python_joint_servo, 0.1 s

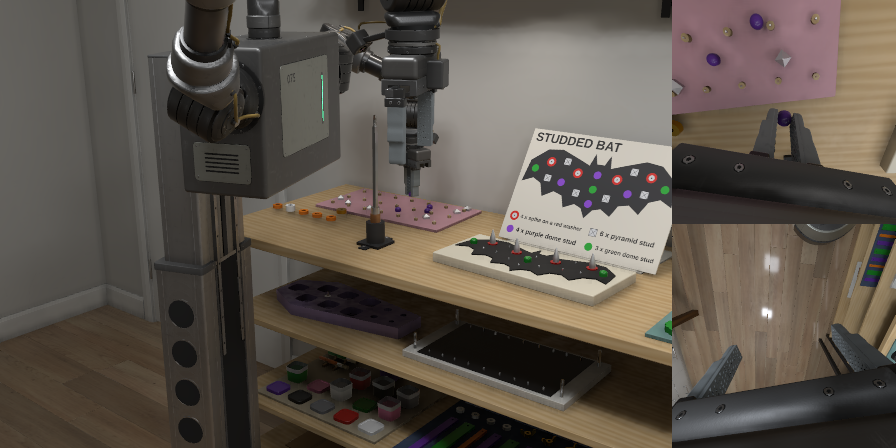R joints -27 142 34 97 -77 44 130, 476 -416 451, 0 0 -100, 0 100 0, 110. L joints 80 115 -105 117 -67 -7 -38, 150 627 100, 0 0 -100, 79 -62 0, 17. Torso joints 780. Base. Camera 804 -1465 679, -37 88 -29, 92 38 -2
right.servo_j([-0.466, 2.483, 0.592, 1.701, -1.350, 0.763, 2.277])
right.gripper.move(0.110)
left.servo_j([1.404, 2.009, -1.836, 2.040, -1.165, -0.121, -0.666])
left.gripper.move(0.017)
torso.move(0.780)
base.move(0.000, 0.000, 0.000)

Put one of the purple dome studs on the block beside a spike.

right.servo_j([-0.467, 2.483, 0.592, 1.701, -1.349, 0.763, 2.277])
left.servo_j([1.394, 1.888, -1.793, 2.099, -1.207, -0.141, -0.487])
left.gripper.move(0.000)
